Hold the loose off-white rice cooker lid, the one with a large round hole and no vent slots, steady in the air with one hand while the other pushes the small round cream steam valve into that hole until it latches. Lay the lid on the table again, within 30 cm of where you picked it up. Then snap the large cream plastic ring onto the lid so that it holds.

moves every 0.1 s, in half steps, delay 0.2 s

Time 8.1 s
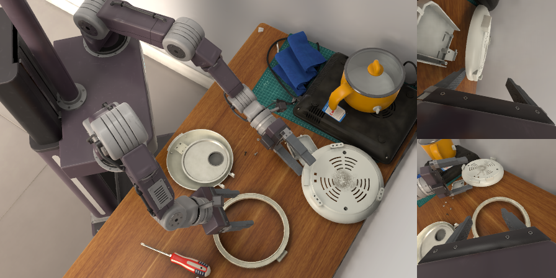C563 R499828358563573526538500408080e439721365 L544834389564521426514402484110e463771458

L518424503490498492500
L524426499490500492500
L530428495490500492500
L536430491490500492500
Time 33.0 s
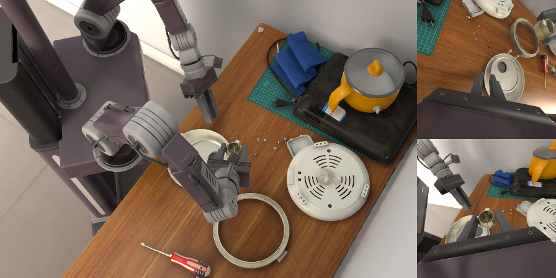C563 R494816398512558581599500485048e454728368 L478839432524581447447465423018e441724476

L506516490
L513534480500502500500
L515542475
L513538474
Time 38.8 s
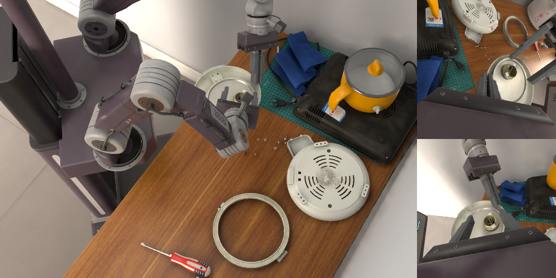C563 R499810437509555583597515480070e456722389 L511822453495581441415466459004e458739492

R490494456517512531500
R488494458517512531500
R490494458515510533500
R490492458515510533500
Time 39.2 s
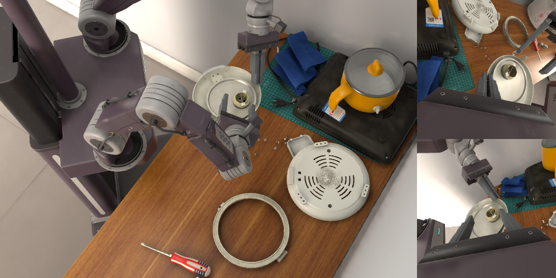C563 R498809429505547588590537476070e459726381 L512822453495581441415465459004e458739492

R490492458517512533500
R490494458517512533500
R492496458515512531500
R493498462515512531500
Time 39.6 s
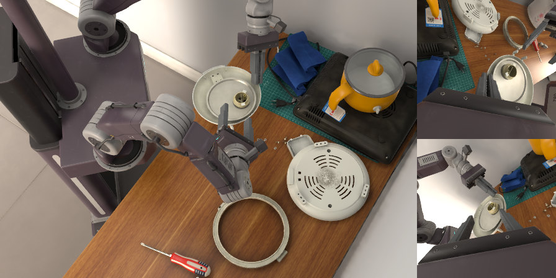C563 R496807419502535594574562475070e461731373 L512822453495581441415466459004e458739492

R493500468517510533500
R493508476517510533500
R495514482515512531500
R498522492515512531500
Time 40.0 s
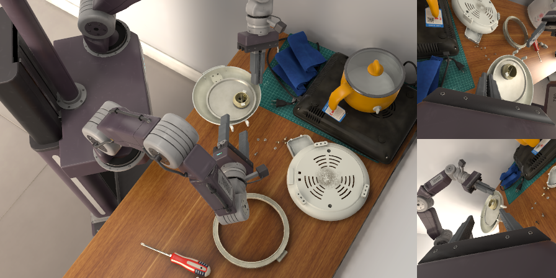C563 R495807411503526596558578477070e463738365 L512822453495581442415466459004e458739492

R500526498517512533500
R500532504517512533500
R500534506515512531500
R500534508515512531500
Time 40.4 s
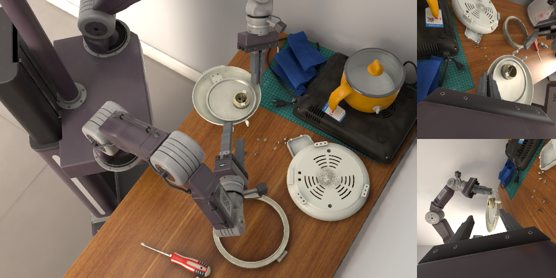C563 R494811408506515599536592483070e465746359 L512822453495581442415466459004e458739492

R502534512515510531500
R505528534511510526500
R510522560507506518500
R513512587504504510500
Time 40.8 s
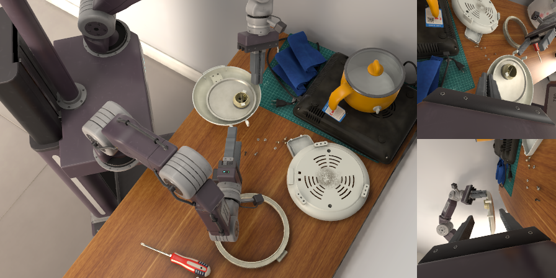C563 R495818409512505599512599493070e469756355 L512822453495581442415466459004e458739492

R514504601
R514500603
R512500597
R509498578
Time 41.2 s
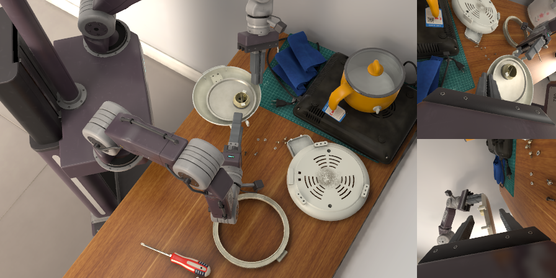C563 R498822425516501599500600499070e476759364 L512822453495581442415466459004e458739492

R506498558
R503498532
R501498516500500498460
R502496510500500500460
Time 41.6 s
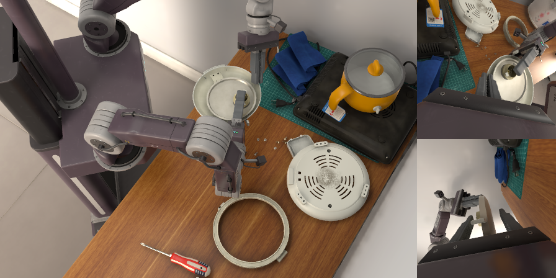C563 R500823441516502599500600498070e481759377 L512822454495581442415466459004e458739492

R500496510498500500460
R500498510498500500462
R502500510
hold
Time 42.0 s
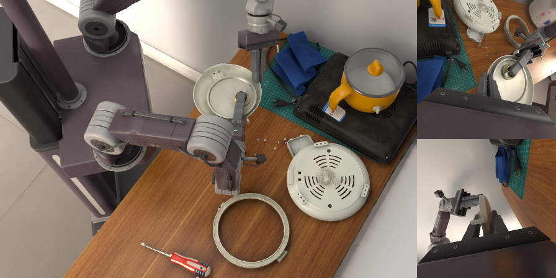C563 R500823442516501599500600499032e481759377 L512822455496582443415467459004e458739492

hold
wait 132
R502496510498500498532
hold
hold
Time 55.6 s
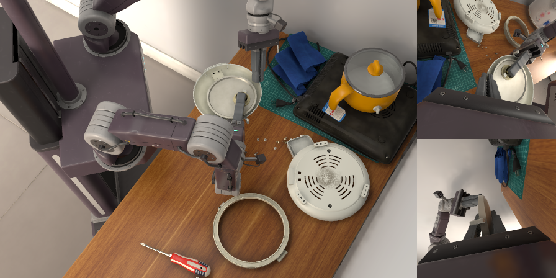C563 R500823442516501599500600499028e481759377 L512822455496581442415467459004e457739492

hold
R500498508
R497498486
R491496460
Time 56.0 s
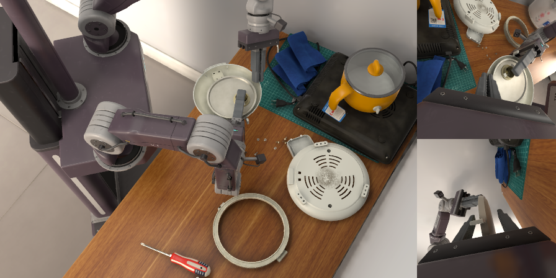C563 R500823442517501599500600499060e481759377 L512822455496581442415466459004e457739492

R487496429
R483496407
R482496397
R482494395
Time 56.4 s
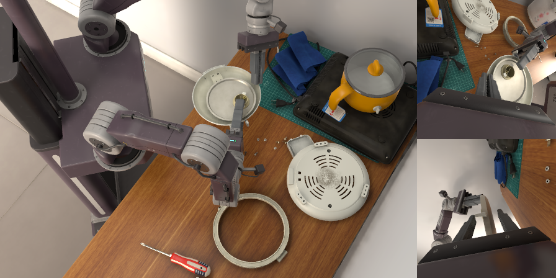C563 R499823431517502599500600498060e479758370 L512822453495581441415465459004e457739492

R484494399498496496500
R489492406496492492500 L496500500
R501490432493486484500 L487514485
R513488462491482476500 L475532469500496502500
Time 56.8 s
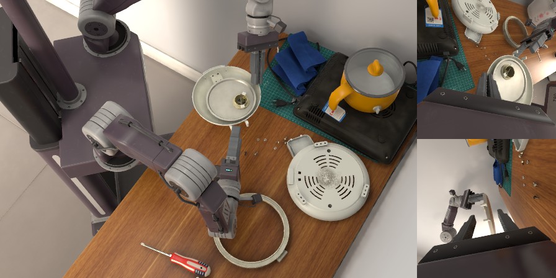C563 R496822410515502599502600497060e470759356 L512822453495581442415466459004e458739492

R521486483489478472500 L466550453500494502500
R523486487489478472500 L458560440500492502500
R523486487489480472500 L454564436500492502500
R523486487489480472500 L454564436500492502500
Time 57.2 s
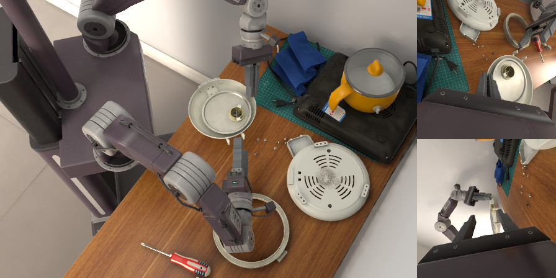C563 R499820402503508600519598492060e470761355 L507831445497581442417465457004e457738488

R521488487491482474500 L462560451
R518490489491484476500 L473554467500498502500
R514492493493486480500 L487542483
R508492496495490486500 L492532496500498500514
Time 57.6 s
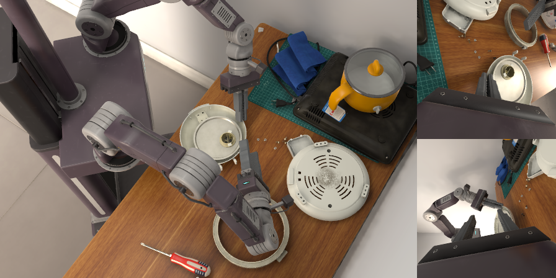C563 R504818398491516598539591489060e472762358 L499845433499582442419466452004e458740481

R504496500 L496518500
R500496500
hold
hold
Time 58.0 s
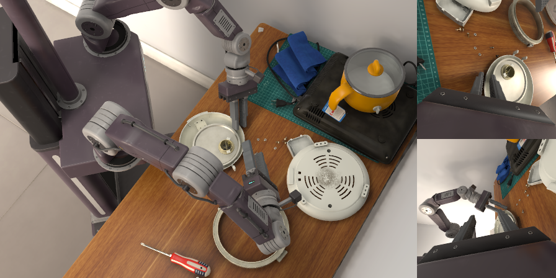C563 R506817397486521597548587488060e474763359 L498851432500582443420466451018e460744478

hold
hold
L498498502
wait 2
R498500502496494492460 L499478518
R498502502493488482460 L497456528500502498518
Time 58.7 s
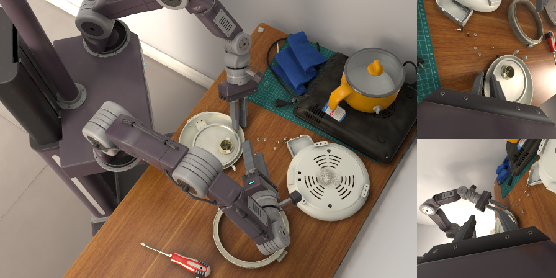C563 R506817397486520597547587488060e474763359 L498851432500582443420465451018e460744478

R500502502491482476460 L491442516500504496500
R500502502489478472467 L486440489500508494500
R500502502487478470500 L480456451500514492500
R502502500487478470500 L477474421500516490500
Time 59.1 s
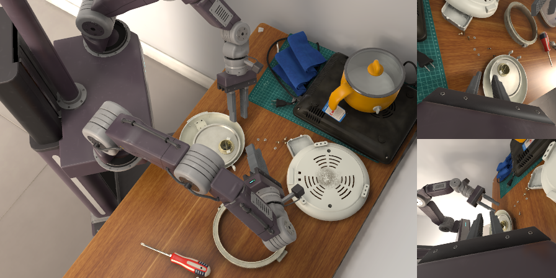C563 R506817397482526595557581489020e475763361 L497843435500582442419467452030e457739481

R502504500489478470500 L473484405498516488500
R502504500489478472500 L473486405499516486500
R502502502487478472500 L473486405499516486500
R504502502487478470500 L475484405498516488500
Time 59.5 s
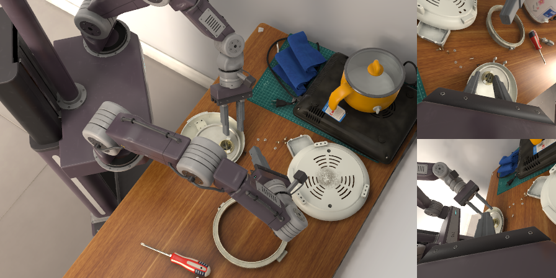C563 R507818397473540587577564495000e476761364 L492837418500582443411474462036e451735473

R504504500487478470500 L475484405498516488500
R504504500487478470500 L475486405498516488500
R504504500487478470500 L476486405499516486500
R504502500487478470500 L474484405499516486500
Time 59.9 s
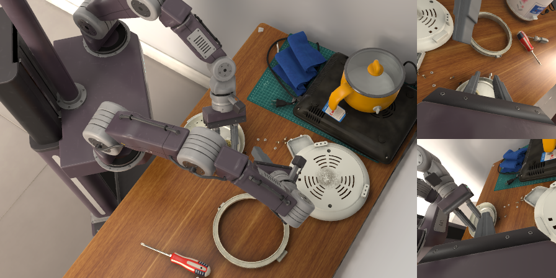C563 R508819397470554578589546503000e477757368 L487834398501582443405482473036e447735463

R504502498487478470500 L473484407499516486500
R504504500487478470500 L475486405498516488500
R506504500487478470500 L475492405498516488500
R506502500487478472500 L477500407498516488500
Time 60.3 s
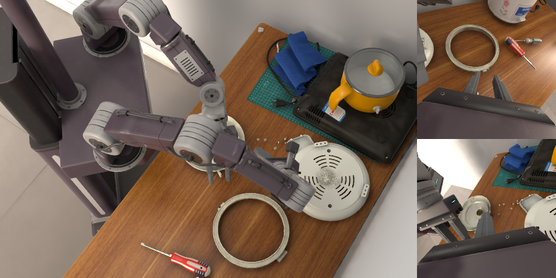C563 R510821396471567568595526515000e476750373 L482831378502582443402492484036e443738453

R506500498489478472500 L481516421498512490500
R506500498489480474500 L488532438498508492500
R504500500491484480500 L493536462
R502500502495490486500 L499534482
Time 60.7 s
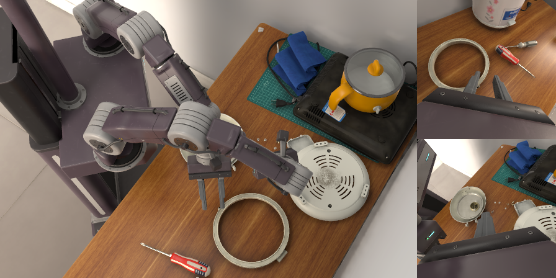C563 R511821396477578558595507529000e473743377 L478833360502582443400499495036e440746443

L500520496
R500498502498498498500
hold
hold
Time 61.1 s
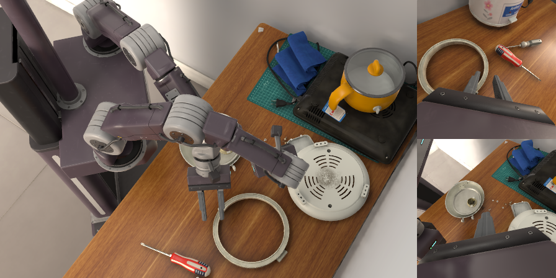C563 R512822396480582554594500535000e471739379 L478839356502582442400500495036e441753439

hold
L500518490
L503538478
L503546472
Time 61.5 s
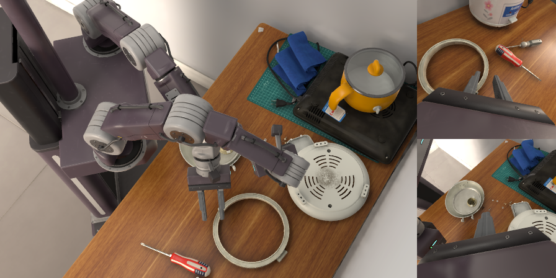C563 R512822396480582553594500535000e471739379 L478839356503582442400500495036e441753439

L503542472
L499536476
R496498502 L497528480
L498514488
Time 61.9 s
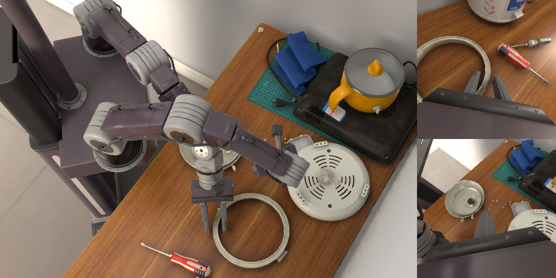C563 R512822396480582553594500535000e471739379 L479849350502582443400500495036e442764435

hold
hold
L498498504500498500464
hold
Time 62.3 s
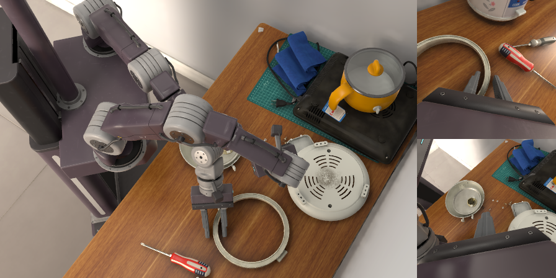C563 R512822396480582553594500535000e471739379 L479852347503582442400500495036e442770433

L498498502
hold
hold
hold
R493500514 L496470512500502498500
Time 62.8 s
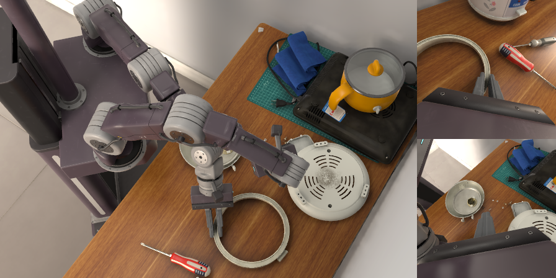C563 R512822396480582553594500535000e471739379 L479852348503582443400500495012e442770433

R487504528 L491442526500504498500
R485504535 L482424545500508500500
R485502535 L476426565500512500500
R487502528 L469444587500516500500
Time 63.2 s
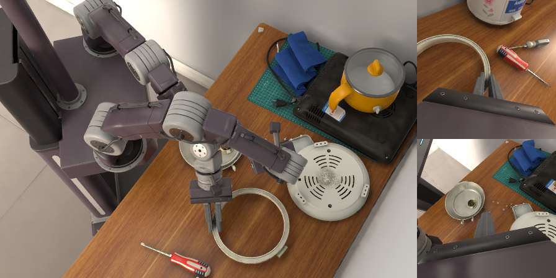C563 R511823399480582553594500535000e471738380 L478844351502582442400500496012e441763435

R489502522 L464470601500516500500
L462490607502516502500
L460500611502518502500
L460504611502518500500
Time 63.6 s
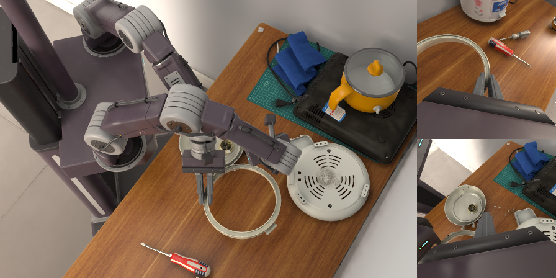C563 R509823405480582553594500535000e469735383 L472835369497581441400501506012e440743445

L460506611502518500500
L460504611502518500500
R498498502 L460504611502518500500
L460506611502518500500
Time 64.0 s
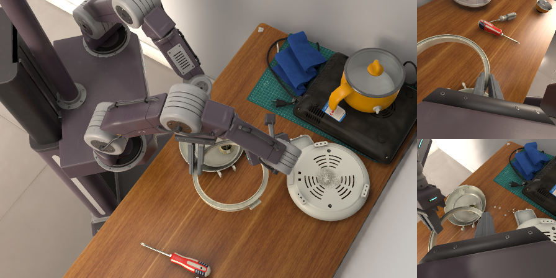C563 R509823405480582553594500535000e469735383 L465836391490581443402501518012e439733456

L462506609502518502500
L464508603502516502500
L467510593502514500500
L471510571500512500500
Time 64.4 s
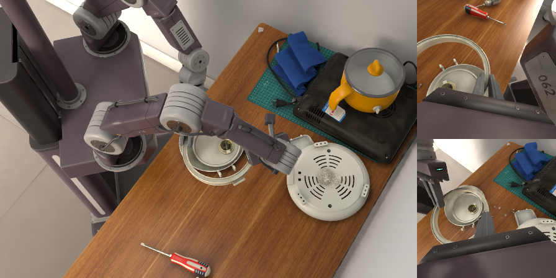C563 R509823405480582553594500535000e469735383 L457837414483581444404500529012e440727466

L478508551500510500500
L489504528
L496500510
hold
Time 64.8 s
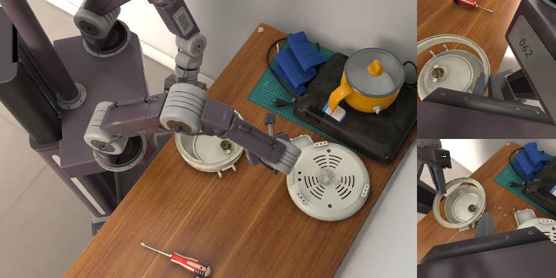C563 R509823405480582553594500535000e469735383 L453839426480581445407501536012e442726473

hold
hold
R483512513 L498514504500502500500
R469528523 L498530506
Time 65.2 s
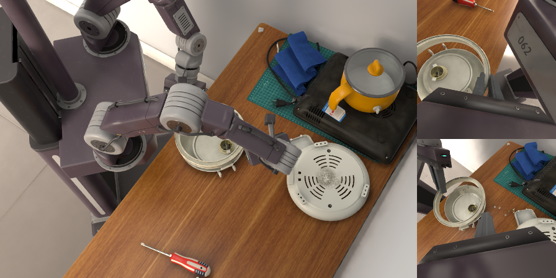C563 R509823405480582553594500535000e469735383 L453839427479582446407500536012e442726474

R457542532 L498532506502502500500
R453548534 L500522504
R459550529 L498514502
R473548519 L498508500
